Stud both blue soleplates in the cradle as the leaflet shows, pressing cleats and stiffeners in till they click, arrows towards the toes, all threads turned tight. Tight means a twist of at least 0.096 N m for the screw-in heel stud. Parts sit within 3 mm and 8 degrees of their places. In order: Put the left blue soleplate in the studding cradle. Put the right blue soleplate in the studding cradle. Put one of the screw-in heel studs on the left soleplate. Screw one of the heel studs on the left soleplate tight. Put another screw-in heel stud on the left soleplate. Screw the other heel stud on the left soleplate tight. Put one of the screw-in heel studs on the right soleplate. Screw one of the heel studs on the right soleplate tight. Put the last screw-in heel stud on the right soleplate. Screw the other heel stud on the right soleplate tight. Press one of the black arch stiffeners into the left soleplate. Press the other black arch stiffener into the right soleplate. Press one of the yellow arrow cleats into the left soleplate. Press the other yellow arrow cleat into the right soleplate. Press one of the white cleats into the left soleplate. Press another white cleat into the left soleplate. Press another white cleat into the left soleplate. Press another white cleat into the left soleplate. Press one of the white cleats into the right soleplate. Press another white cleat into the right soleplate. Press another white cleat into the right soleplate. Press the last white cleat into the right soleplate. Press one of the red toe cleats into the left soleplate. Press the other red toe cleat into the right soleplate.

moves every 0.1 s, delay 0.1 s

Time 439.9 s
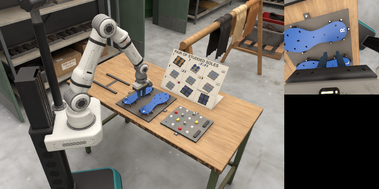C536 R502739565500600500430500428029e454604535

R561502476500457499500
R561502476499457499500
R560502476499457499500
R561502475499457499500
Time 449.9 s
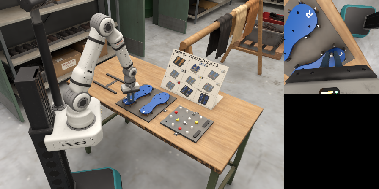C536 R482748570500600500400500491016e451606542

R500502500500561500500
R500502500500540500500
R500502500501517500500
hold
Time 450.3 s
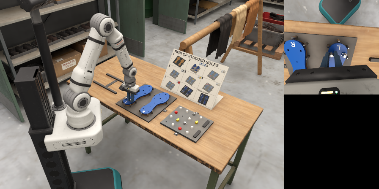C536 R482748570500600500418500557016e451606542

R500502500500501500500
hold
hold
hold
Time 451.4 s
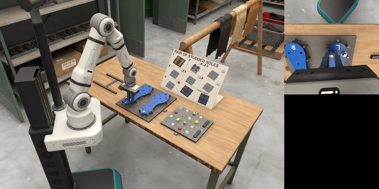C536 R482748570500600500418500558022e451606542

hold
R500500500500491500500
R500500500500468500500
R500500500500448500500
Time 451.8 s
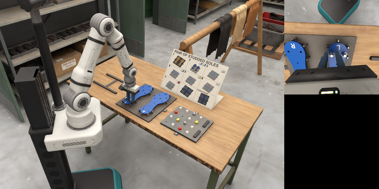C536 R482748570500600500410500543026e451606542

R500500500500439500500
R500500500500437499500
R500500500500437499500
R500500500500437500500
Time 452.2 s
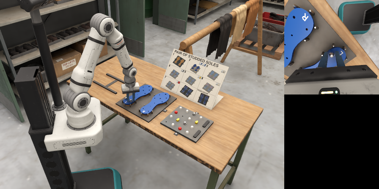C536 R482748570500600500405500470026e451606542

R500500500499437500500
R500500500499437500500
R499500500500437499500
R500500500500437500500
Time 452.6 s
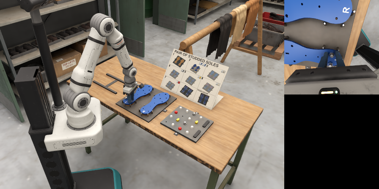C536 R482748570500600500472500404026e451606542

R500500500500437500500
R500500500499437500500
R500500500500437499500
R500500500500437499500
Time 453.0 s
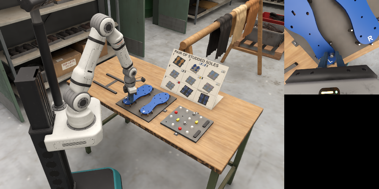C536 R482748570500600500556500417026e451606542

R500500500500438500500
R500500500499437500500
R500499500499437499500
R500499500500437499500
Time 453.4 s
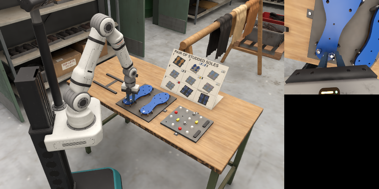C536 R482748570500600500599500489026e451606543

R499500500500437500500
R500500499499437500500
R500500500499437499500
R500500500500437499500
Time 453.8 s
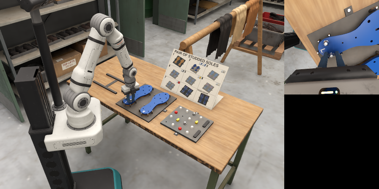C536 R482748570500600500579500561026e451606543

R500500500500437500500
R500500499500447500475
R500500500500469500500
R500500500500489500500
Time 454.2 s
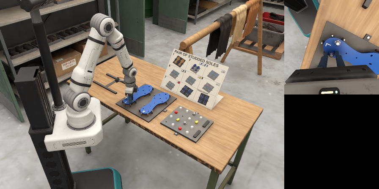C536 R482748570500600500511500599026e451606542

hold
hold
hold
R500500500500509500500
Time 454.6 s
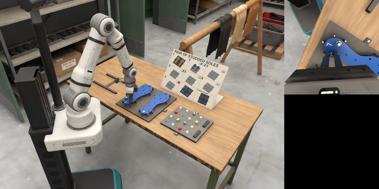C536 R482748570500600500509500600016e451606542

R500500500500531500500
R500500500500552500500
R500500500500561500500
R500500500500563500500
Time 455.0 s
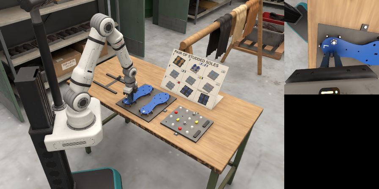C536 R482748570500600500563500578016e451606543

R500500500501563500500
R500500500501563500500
R500500500501563501500
R500500500501563501500
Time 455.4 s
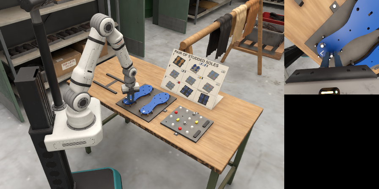C536 R482748570500600500600500501016e451606543

R500500500501563500500
R500500500500563500500
R499500500500563500500
R500500500501563501500
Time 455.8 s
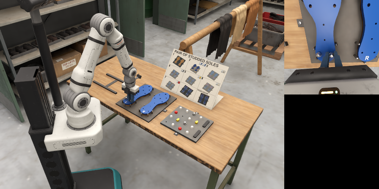C536 R482748570500600499573499432016e451606543

R500500500501563500500
R500500500501563500500
R500500501501563500500
R500500501501563500500
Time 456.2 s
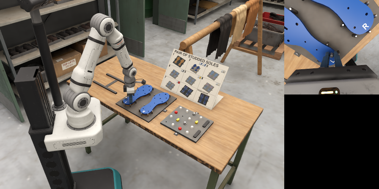C536 R482749570500600499484499401016e451606543

R500500500501563500500
R500500500501563500500
R500500500501563500500
R500500500501563500500
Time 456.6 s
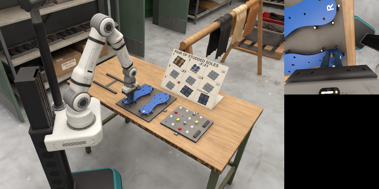C536 R482749570500600499414499449016e451606543

R500500500501563500500
R500500500501563500500
R500500500501563500500
R500500500500554500510
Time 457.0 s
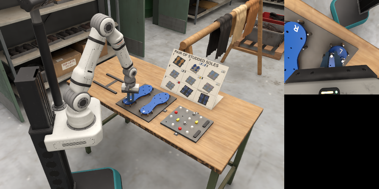C536 R482749570500600500406500533016e451606543

R500500500500531500500
R500500500500511500500
hold
hold
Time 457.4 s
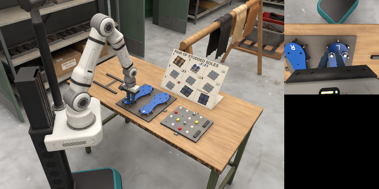C536 R482749570500600500419500558026e452606543

hold
R500500500500491499500
R500500500500468499500
R500500500500448500500
R500500500500439500500
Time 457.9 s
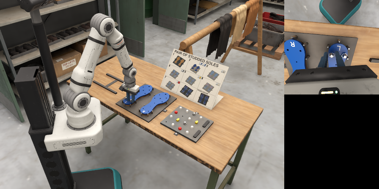C536 R482749570500600500406500534026e451606543

R500500500500437500500
R499499500500437500500
R500499500499437500500
R500500500499437499500
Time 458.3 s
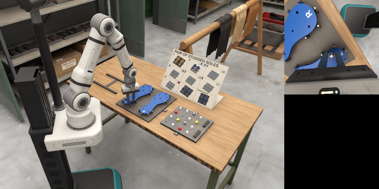C536 R482749570500600500408500460026e451606543

R500500500500437500500
R499500500500437500500
R500500500500437500500
R500500500500437499500
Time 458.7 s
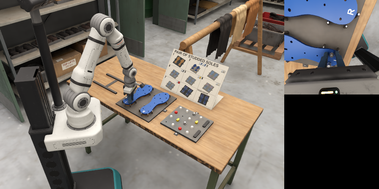C536 R482749570500600500483500402026e451606543

R500500500499437500500
R500499500499437500500
R500500500499437500500
R500500500500437499500
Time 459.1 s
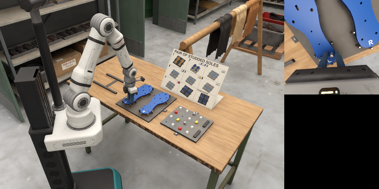C536 R482749570500600500556500417026e451606543

R500500500500437499500
R500500500500437500500
R500500500499437500500
R500500500499438500500
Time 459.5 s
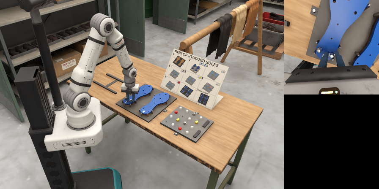C536 R482749570500600500600500500026e451606543

R500499500500438499500
R500499500500437500500
R500500499500437500500
R500500500500437500500
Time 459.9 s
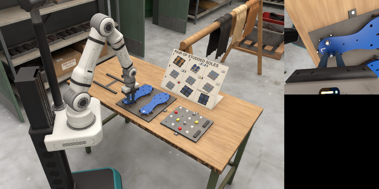C536 R482748570500600500564500577026e451606543

R500500500500446499475
R500500500500468499500
hold
hold
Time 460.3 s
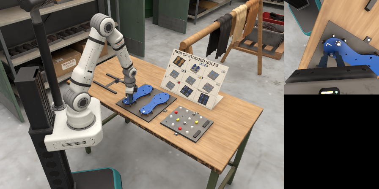C536 R482749570500600500509500600018e451606543

hold
hold
hold
hold
R500499500500524500500
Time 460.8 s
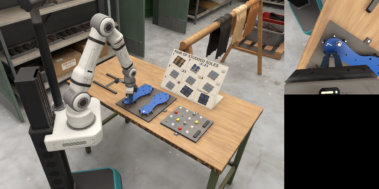C536 R482749570500600500509500600016e451606543

R500499500500548501500
R500499500500562501500
R500499500500563500500
R500499500500563500500
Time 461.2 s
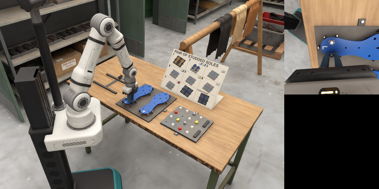C536 R482749570500600500567500575016e451606543

R500499500501563500500
R500500500501563500500
R500500500501563500500
R500499500501563500500
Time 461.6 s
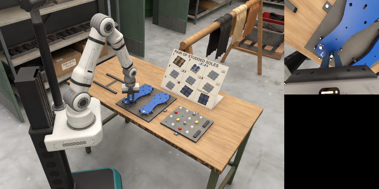C536 R482749570500600500599500486016e451606543

R500499500501563500500
R500499500501563500500
R500500500501563500500
R500500500501563500500
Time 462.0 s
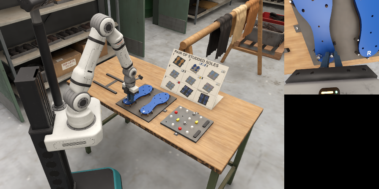C536 R482749570500600500553500415016e451606543

R500500500501563500500
R500499500501563501500
R500499500501563501500
R500499500501563500500
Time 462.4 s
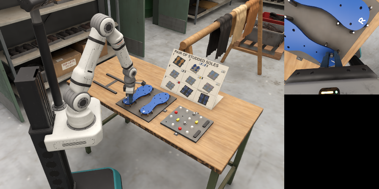C536 R482749570499600500469500405016e452606543

R500500500500563500500
R499499500501563500500
R500499500501563500500
R500499500501563500500
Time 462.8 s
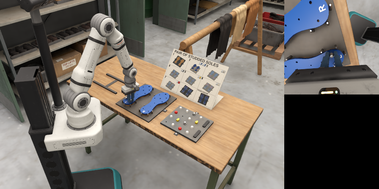C536 R482749570499600500412499453016e452606543

R500500501500563500500
R500500500500563500500
R500499500500558500510
R500499500501538500500
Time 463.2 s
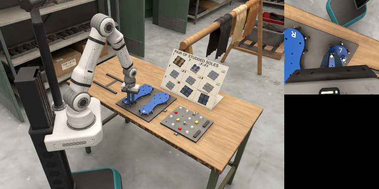C536 R482749570499600499411500545016e452606543

R500499500501516499500
hold
R499500500500496500500
R500500500500476500500
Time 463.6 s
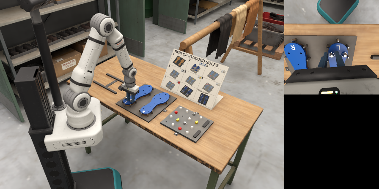C536 R482749570500600500417500556026e451606542

R500500500499453500500
R500500500499440500500
R500500500500437500500
R500500500500437500500
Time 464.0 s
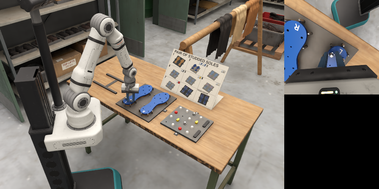C536 R482749570500600500401500487026e451606543

R500500500500437499500
R500500500500437499500
R500500500500437500500
R500499500499437500500
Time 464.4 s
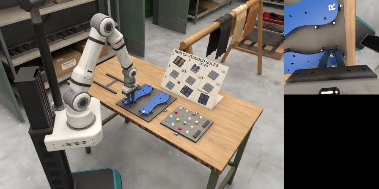C536 R482749570500600500446500416026e451606543

R500499500499437500500
R500500500500437500500
R500500500500438500500
R500500500500437499500
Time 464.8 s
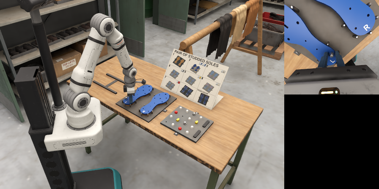C536 R482749570500600500530500405026e452606543

R499500500499437499500
R499500500499437500500
R500500500499437500500
R501500500500437500500
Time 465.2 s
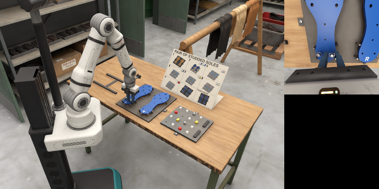C536 R481749570500600500588500452026e451606543

R500500499500437500500
R500500500500437500500
R500500500500437499500
R500499500500437499500
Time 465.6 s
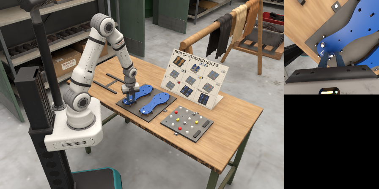C536 R482749570500600500589500546026e452606543

R500499500500437499500
R500500500499437500500
R500500500499442500475
R500500500500462500500
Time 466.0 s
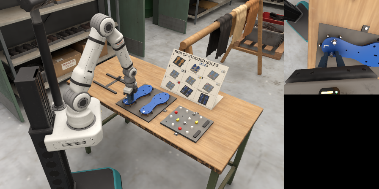C536 R482749570500600499523501597026e452606543

R500500500501484500500
hold
R500500500500500500500
hold
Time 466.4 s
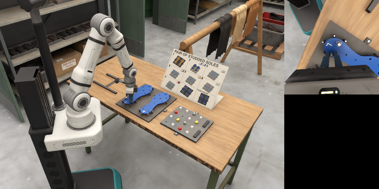C536 R482749570500600500509500600016e452606543

R500500500500504500500
R500500500500524500500
R500500500500547500500
R500500500500560500500
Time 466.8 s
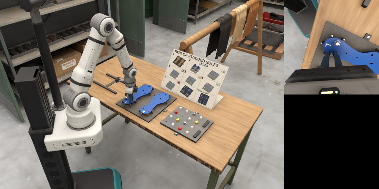C536 R482749570500600500539500592016e451606543

R500500500500563500500
R500500500500563500500
R500500500501563500500
R500500500501563501500
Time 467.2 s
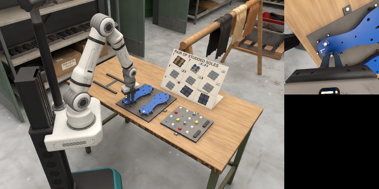C536 R482749570500600500596500529016e451606543

R500500500501563501500
R500500500500563500500
R500500500500563500500
R499500500501563500500
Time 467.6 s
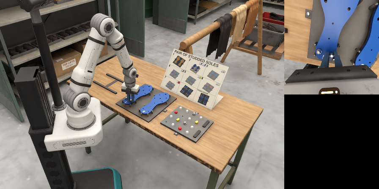C536 R482749570500600499584499446016e451606543

R500500500501563500500
R500500500501563500500
R500500500501563500500
R500500500501563500500
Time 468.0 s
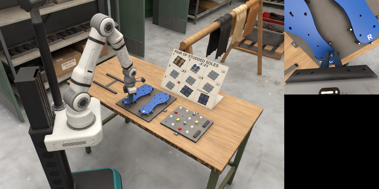C536 R482749570500600499523499403016e451606543

R500500500501563500500
R500500500501563500500
R500500500501563500500
R500500500501563500500
